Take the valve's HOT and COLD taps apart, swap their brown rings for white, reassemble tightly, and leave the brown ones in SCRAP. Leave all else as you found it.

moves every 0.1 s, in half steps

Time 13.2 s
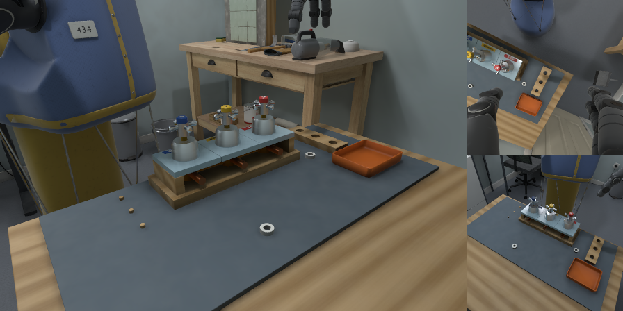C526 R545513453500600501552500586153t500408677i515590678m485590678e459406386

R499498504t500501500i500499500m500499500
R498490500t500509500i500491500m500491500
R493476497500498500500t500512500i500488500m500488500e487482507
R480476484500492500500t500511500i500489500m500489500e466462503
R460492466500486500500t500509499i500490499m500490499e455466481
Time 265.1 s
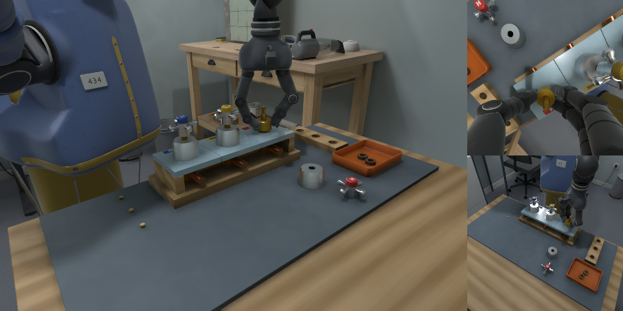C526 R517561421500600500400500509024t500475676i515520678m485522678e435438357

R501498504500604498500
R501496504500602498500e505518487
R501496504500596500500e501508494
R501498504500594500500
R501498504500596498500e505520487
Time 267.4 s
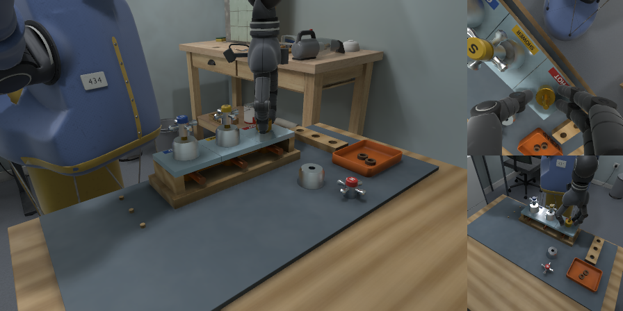C526 R517561421500600500515500599042t500467676i515532677m485531678e438447351

hold
hold
hold
R499478504t500497500i500502500m500502500
R499456504t500489500i500510500m500511500
R500442502t500486500i500514500m500513500e482470512
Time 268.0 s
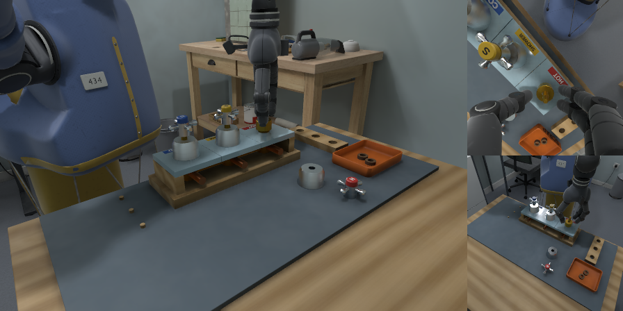C526 R517556422501600500515500599051t500462676i515536678m485536678e436445351

R500446500m500511500e476456523
R505450495e474448530
R512458487e480462523
R527476464e493488508
R543498442e505508495
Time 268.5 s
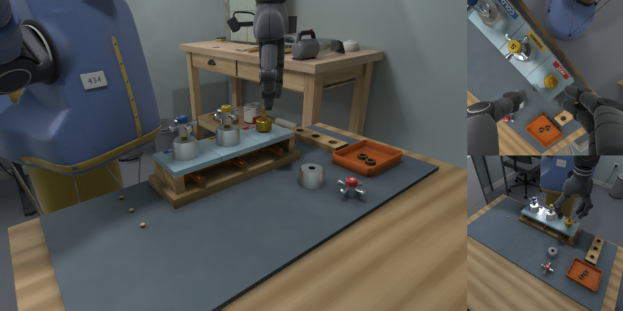C526 R521546416500600500515500599068t500454676i515545678m485544678e431435356

R551516426e514520491
R553528423e520526490
R552540427e526534488
R547552435e530538487
R541568444e535550480
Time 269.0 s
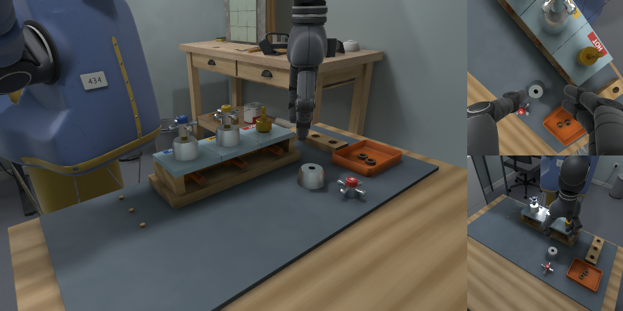C526 R535557397500600501515499599068t500454676i515545678m485544678e436442354

R533576454e535564472
R520574471e531562473
R509562486
R503534497
hold
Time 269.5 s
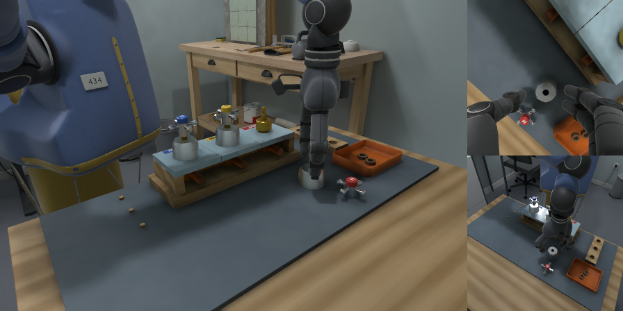C526 R539572391500600500515500599068t500454676i515545678m485544678e442453349

R499498504
hold
R499500504
R499504504
R497510507
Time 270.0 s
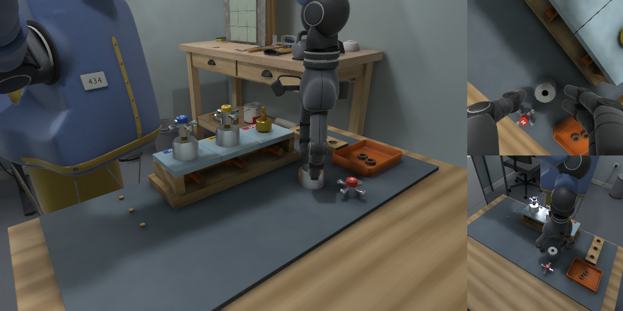C526 R539573391500600500515500599068t500454676i515545678m485544678e442454349

R497524507
R499534504
R500532502
R500522502
R498512502
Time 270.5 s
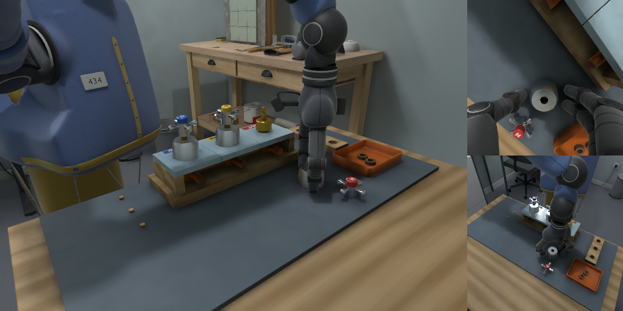C526 R539580392500600500515500599068t500454676i515545678m485544678e444458347

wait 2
Rt500504500i500496500m500496500
Rt500505500i500495500m500495500
Ri500495500
Rt500504500i500495500m500495500
Rt500504500i500495500m500495500
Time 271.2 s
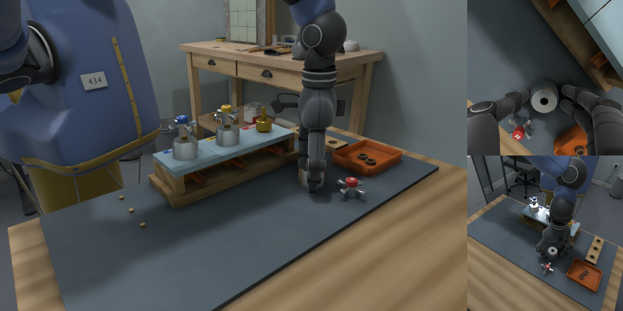C526 R539581392500600500515500599058t500459676i515540678m485539678e444459347

Rt500504500i500495500m500495500
Rt500504500i500495500m500495500
Rt500499500i500495500m500495500
Ri500495500m500495500
Ri500495500m500501500
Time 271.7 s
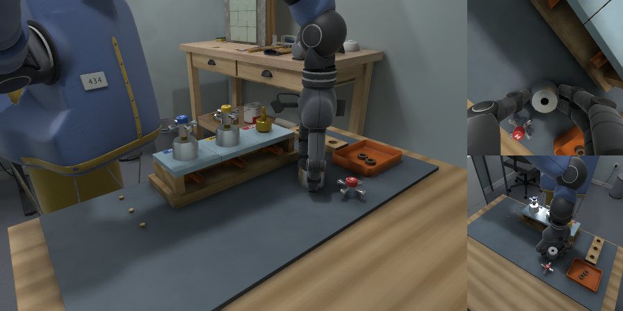C526 R539581392500600500515500599049t500461676i515532678m485532678e444459347

Ri500494500m500501500
Ri500499500m500499500
Rt500507499i500496499m500494499
Rt500513498i500492498m500489498
Rt500517496i500488496m500488497
hold
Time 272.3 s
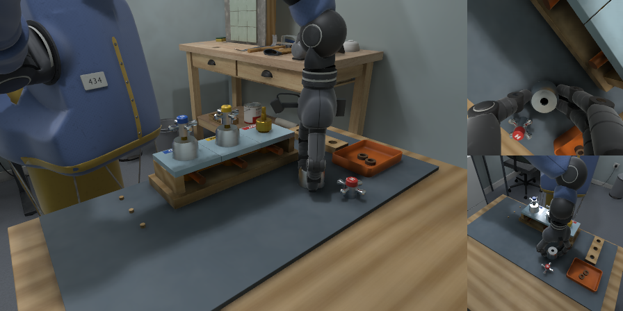C526 R539581392500600500515500599045t500463676i515530678m485530678e444459347

Rt500516496i500486496m500488497
hold
hold
R499470504e498484509
R497442507e489468515
R489414517e479456517
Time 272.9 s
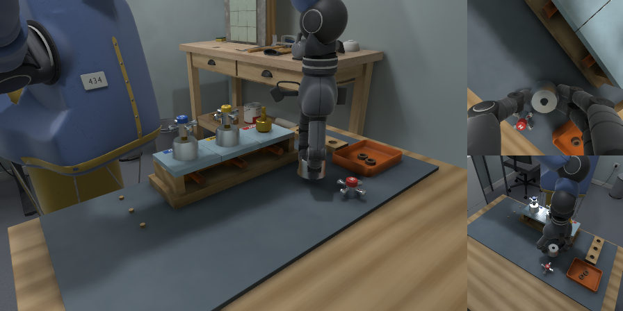C526 R538573392500600500515500599045t500463676i515530678m485530678e442455348

R482404529e475454518
R470402543e474450520
R463410555
R455422567
R449434574
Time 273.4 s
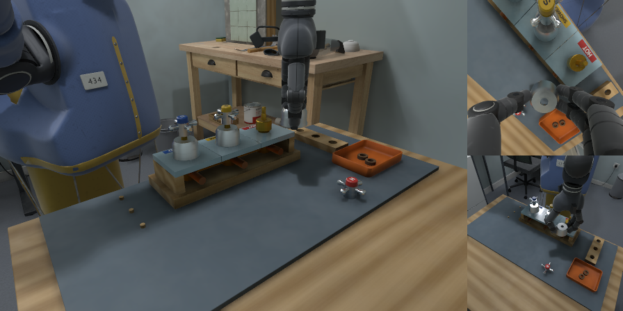C526 R529551405501600500515500599045t500463676i515530678m485530678e434442352

R444448582e481468516
R442462584e485474516
R450484572e496488509
R464506553e504502501
R482528530
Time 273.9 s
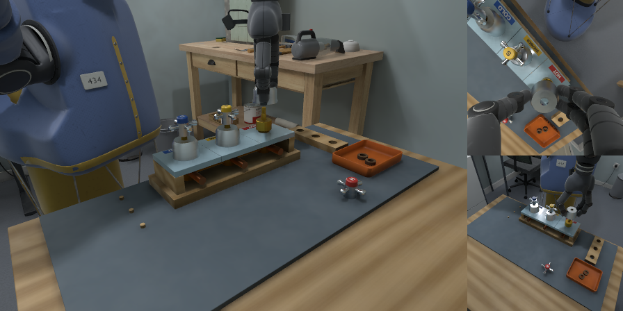C526 R517546421501600499515500599045t500463676i515530678m485530678e431436356

R492540512
R499528504
R498508502
hold
hold
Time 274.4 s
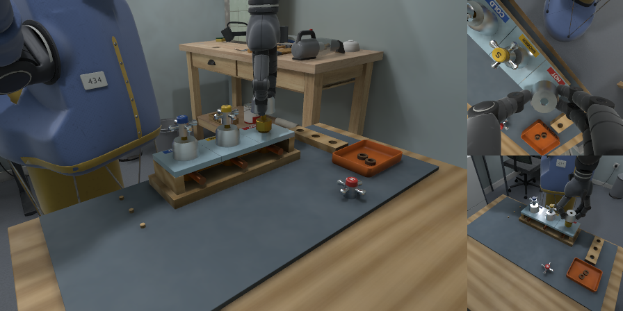C526 R516551422500600500515500599045t500463676i515530678m485530678e433439354

R501508504
R501518504
R501522504
R498520502
R497524503
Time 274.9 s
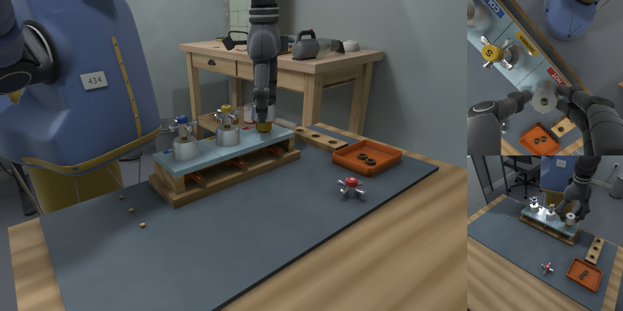C526 R516556422500600500515500599045t500463676i515530678m485530678e435441353

R498530502
R500530502e513516495
R501526504e510512498
R499514504
hold
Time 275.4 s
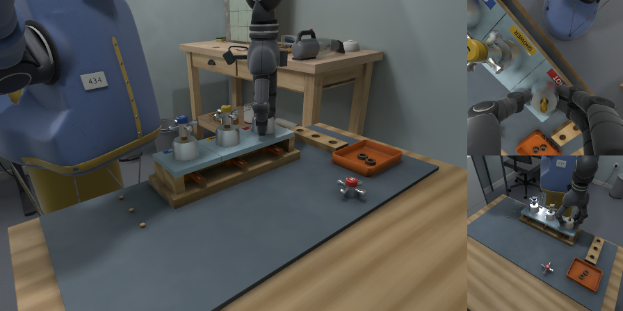C526 R516563422500600500515500599045t500463676i515530678m485530678e437445353

hold
hold
Rt500512498i500490498m500491498
Rt500504499i500497499m500497499
Rt500499500i500501500m500501500
Rt500498500i500502500m500502500
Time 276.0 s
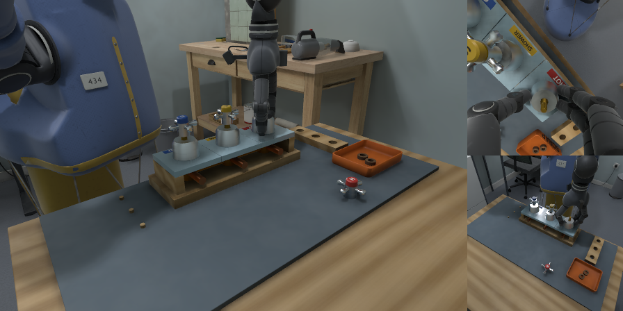C526 R516563422500600500515500599048t500461676i515531678m485531678e437445352

Rt500497500i500503500m500503500
Rt500496500i500504500m500504500
Rt500494500i500510500m500510500
Rt500496500i500508500m500508500
Rt500499500
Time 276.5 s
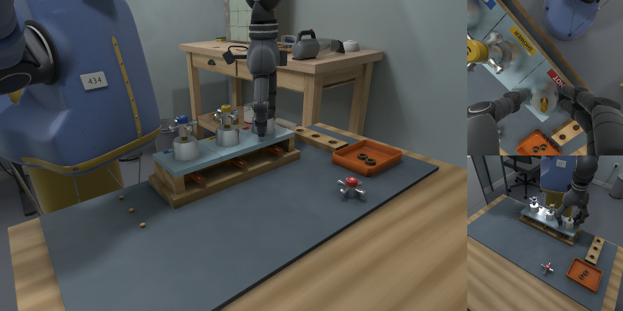C526 R516563422500600500515500599062t500455676i515540678m485540678e437445352

Rt500501500
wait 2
R498476502
R498454502
R498440502
R500442502
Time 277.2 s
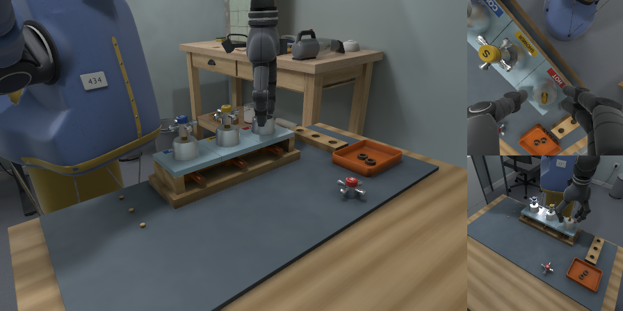C526 R516555422501600500515500599062t500456676i515541678m485541678e434441353

R507448496e486476511
R515458486t500504500i500496500m500496500e490480510
R535478462t500505500i500495500m500495500e499494504
R552496440i500495500e510510500
R566510425t500505500i500496500m500496500e520518498
